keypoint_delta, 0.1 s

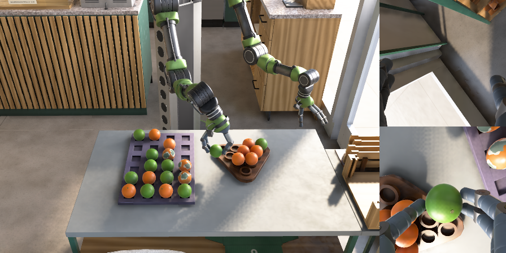R 95 918 1113, -2 100 -9, -94 2 35, 44, tips 0 -31 145, 12 31 147, -12 31 147. L 599 1077 1506, 35 82 -44, -51 57 65, 126, tips 0 75 145, 12 -74 147, -12 -74 147. Camera 1781, -1 59 81, 100 1 0

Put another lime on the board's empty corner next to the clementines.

R552492483491499504514498473t500507499i500494499m500494499 L500500500
